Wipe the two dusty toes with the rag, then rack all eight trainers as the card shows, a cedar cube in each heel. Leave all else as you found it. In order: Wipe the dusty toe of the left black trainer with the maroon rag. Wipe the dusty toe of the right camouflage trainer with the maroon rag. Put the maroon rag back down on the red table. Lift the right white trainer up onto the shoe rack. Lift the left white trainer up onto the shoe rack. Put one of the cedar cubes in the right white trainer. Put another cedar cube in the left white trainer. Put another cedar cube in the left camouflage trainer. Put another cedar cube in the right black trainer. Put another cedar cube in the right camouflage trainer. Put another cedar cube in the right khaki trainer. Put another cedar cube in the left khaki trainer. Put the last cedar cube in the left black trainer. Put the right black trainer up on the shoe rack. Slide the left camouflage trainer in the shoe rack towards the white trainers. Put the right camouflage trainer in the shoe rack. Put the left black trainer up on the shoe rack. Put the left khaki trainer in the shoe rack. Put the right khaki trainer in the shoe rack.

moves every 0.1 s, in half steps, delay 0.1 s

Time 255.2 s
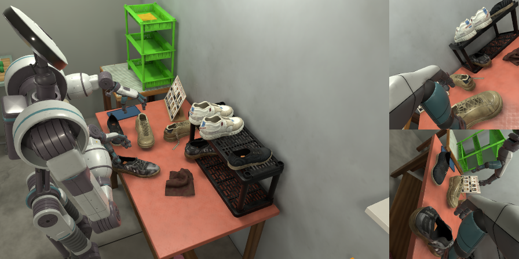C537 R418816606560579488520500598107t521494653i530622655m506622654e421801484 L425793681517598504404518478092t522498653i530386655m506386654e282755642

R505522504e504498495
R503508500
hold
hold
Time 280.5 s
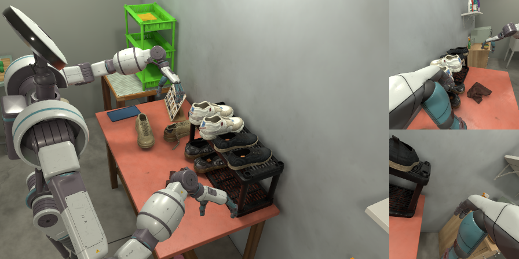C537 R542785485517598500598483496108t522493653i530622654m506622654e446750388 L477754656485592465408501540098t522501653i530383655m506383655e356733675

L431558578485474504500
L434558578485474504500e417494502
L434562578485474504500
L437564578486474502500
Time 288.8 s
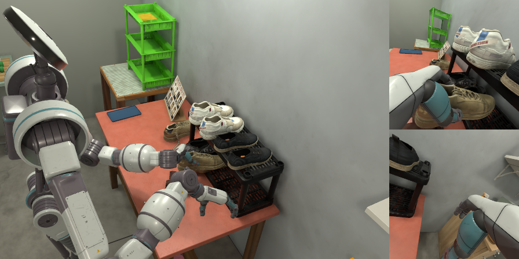C537 R542786485517599499598483496108t522493653i530622654m506622654e447751388 L519804586569569520528500404045t522477653i531411654m506412653e387795580

L565532475500482500500e600446505
L546524494497488500500e570458509
L522516501497494500500e536478509
L507500500
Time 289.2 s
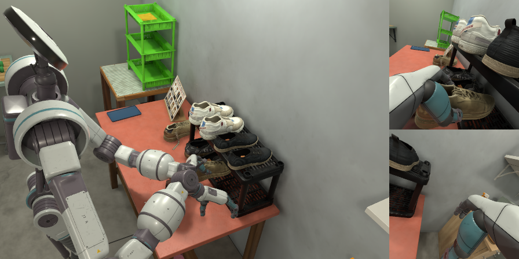C537 R543786485517599499598483496108t522493653i530622654m506622654e447751388 L533811577565569532543501410045t522477653i531411654m506412653e407785579

hold
hold
L520512507501502498500e517484517
L542528513502504494500e539466535
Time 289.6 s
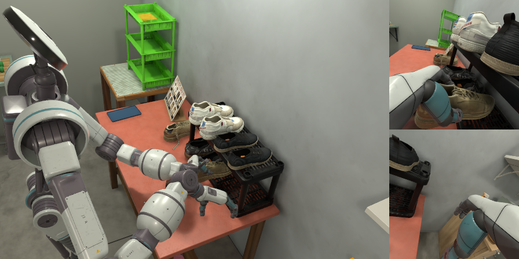C537 R542785485517598499598483496108t522493653i530622654m506622654e447751388 L535812578564569532545500411044t522477653i531411654m506412653e409784580

L564540524504508488500e551452549
L571548529506512485500e552448548
L565544532505510486500e553446536
L554534527503508490500e550448519
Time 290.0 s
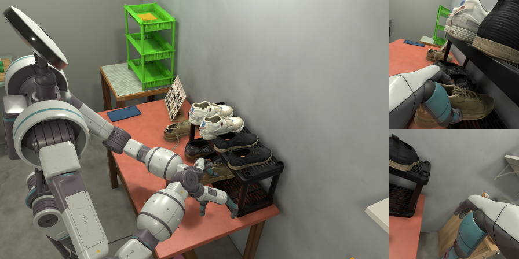C537 R542786485517599499598483496108t522493653i530622654m506622654e447751388 L547820581570564531540500409044t522477653i531411654m506412653e419775587

L539526518e544458507
L526524512500502500500t504474494i499518495m500505499e534468500
L513522507t501491499i500506499m500502500e524480498
L508514503t500501500i500499500m500499500e516486499
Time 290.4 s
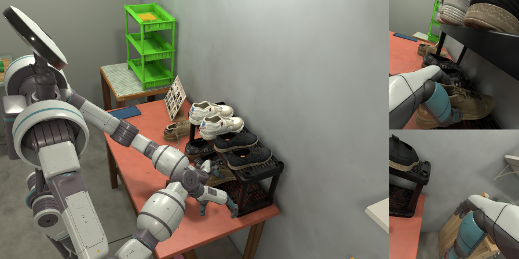C537 R542786485517599499598483496108t522493653i530622654m506622654e446751388 L556827586574560530538500407045t522477653i530411654m506412653e428766588

L503506502e509488501
L500506500e508492503
Lt499500500i500501500m500499500e505494504
Lt499501500i500499500m500498500
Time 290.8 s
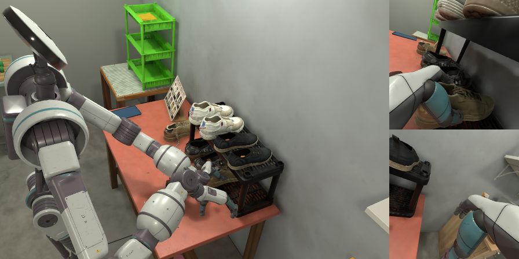C537 R542785485517599499598483496108t522493653i530622654m506622654e447751388 L557829586574560530538500407050t523480653i531408655m506410654e430763589

Lt498504500i500494500m500493500
Lt498507500i499490500m500488500
Lt498510500i499486500m500487501
Lt499511500i499488500m500488501
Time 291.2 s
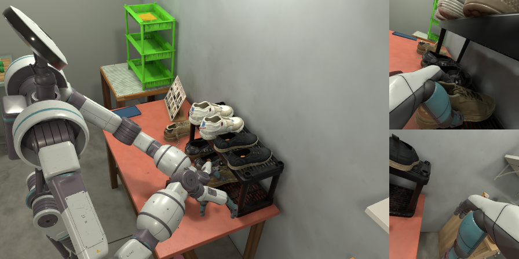C537 R542786485517599499598483496108t522493653i530622654m506622654e446751388 L557829586574561530537500407058t523483653i531404655m506406654e430763589

Lt500510500i500490500m500489501
L500500500t500509500i500491500m500489500
Lt500507500i500492500m500491500
hold
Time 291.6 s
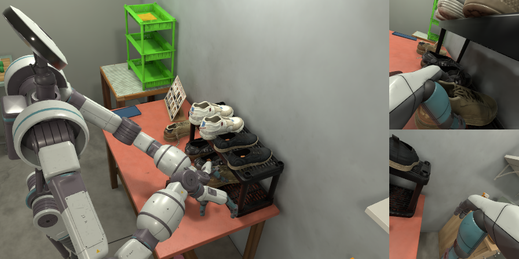C537 R542786485517599499598483496108t522493653i530622654m506622654e446751388 L557829586574561530537500407088t521497653i530388655m506389655e430763589

Lm500497500
R499500504m500501500 L498498499
R490504527497494500500t500496500i500504500m500504500 L485486494
R482508556494486501500t500494500i500505500m500506500 L465470487
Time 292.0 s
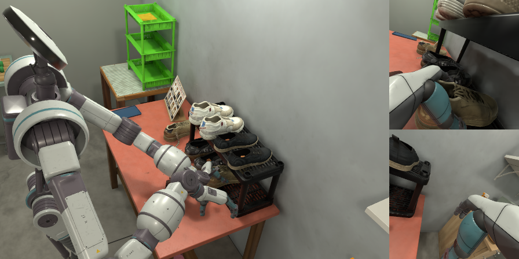C537 R542786485517599499598483496108t522493653i530622654m506622654e447751388 L557829586574561530537500407098t521501653i530383655m506383655e430763589

R473510584492478501500i500505500e528528543 L444454479e459528547
R465510603492474501500e533532553 L429442476e439548537
R461512612490470500500 L417436482e420566526
R458512613490468500500 L414432497e408572518
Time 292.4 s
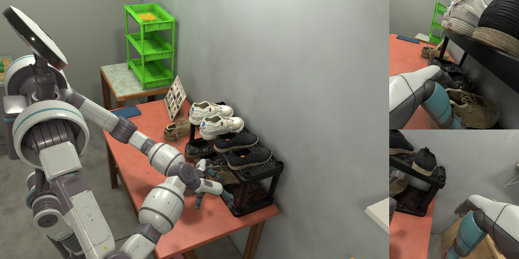C537 R537788500517599497598484510119t522488652i530628654m506628654e452756396 L547821582574561529537500407098t521501653i530383655m506383655e422769597

R458512613488466499500 L414434527e409558530
R458510613488464499500 L420440553e421534554
R458512613488464499500 L424448574e431514576
R455514613488462499500 L429456582
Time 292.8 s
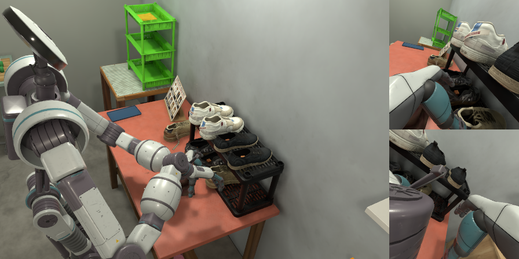C537 R530790520518598493594485531119t522488652i530627655m506628654e458764411 L531809584574561529537499407098t521501653i530383655m506383655e404780604

R456512612488462496500 L432460587e419518555
R456510609488462496500 L434460591e405534525
R455508606489462495500 L434464591502500501500e399542503
R454510605489460495500 L435466594502504504500e400538502
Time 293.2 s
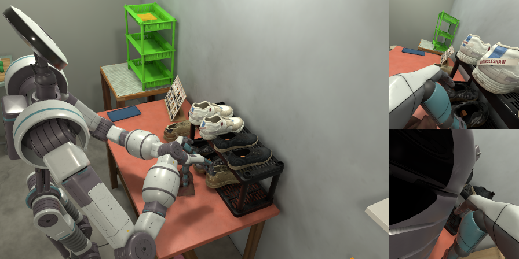C537 R520793546523597489580488558119t522488652i530627655m506628654e464769427 L516799603574561529537499407098t521501653i530383655m506383655e388784616

R455508603490460493500 L438466599500510510500e411514532
R456510602490462493500 L440466600498514516500e424488568
R456510602491462491500 L442466601498518520500e429466592
R456510602491462491500 L441468598498522523500e428456596
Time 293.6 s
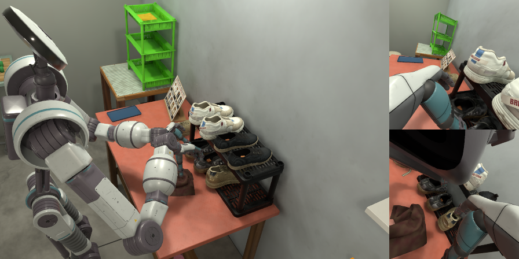C537 R511794567531594488561490579119t522488652i530627655m506628654e469771441 L503792622571566524531501405098t521501653i530383655m506383655e370787622

R457508600493460490500 L440468600500524524500e428448596
R458510598493460490500 L441470598500524524500e429442594
R457510597494462488500 L443472599501524526500e432434591
R458508598495462489500 L449470601503526527500e434426588
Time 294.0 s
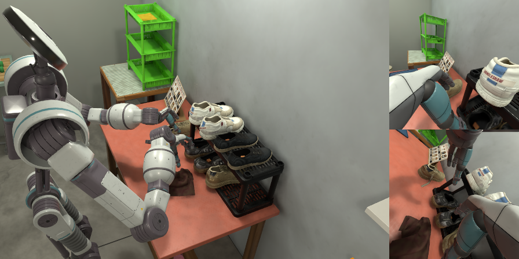C537 R504796585540591491539492592119t522488652i530626655m506628654e473771456 L492787639563576514517504402098t521501653i530383655m506383655e356777642

R457512600497462488500 L449474604504526528500e436420582
R459514601497460488500 L454478605504526528500e439418574
R459512601497460488500 L455482606506526529500e445416566
R460512600499460487500 L460482607507526527500e448416559
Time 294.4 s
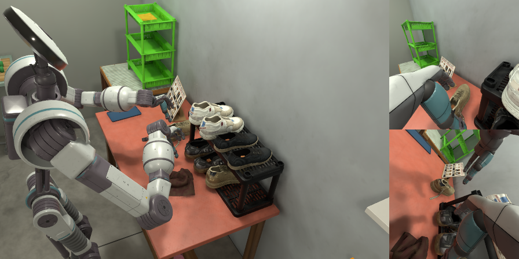C537 R495799609550587500509495599119t522488652i530626655m506628654e476770471 L480782663547588505495508400098t521501653i530383655m506383655e343761658

R461516602501462488500 L463484609508526526500e454420550
R461518605501462488500 L466486609510526524500e458426544
R461518608501462488500 L466486609512524524500e463432537
R464518607502462487500 L467486610514524522500e468436531
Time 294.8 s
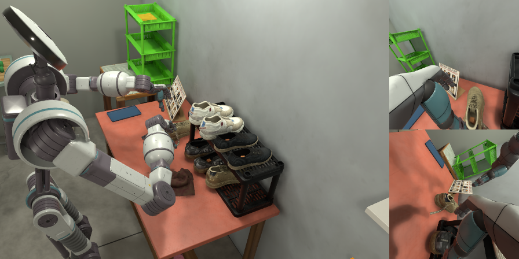C537 R488801628556582512485496599119t522488652i530626655m506628654e478767487 L472780682532595504478511403098t521501653i530383655m506383655e333745669

R469520608504462488500 L466486609513522519500e468440527
R471522608505464489500 L464484605513522519500e469442522
R474530607504466491500 L458484596513520517500
R481530608504468491500 L456478584511516513500
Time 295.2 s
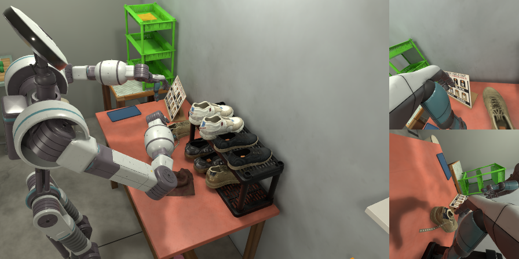C537 R481806654558576529456499590119t522488652i530626655m506628654e479761504 L464777707516598509458515411098t521501653i530383655m506383655e327733675

R492538600506470492500 L460482562509512509500
R501544587505474494500 L469486539507508507500
R513540564504480495500 L482492519505504504500
R518530543504486498500 L494496505
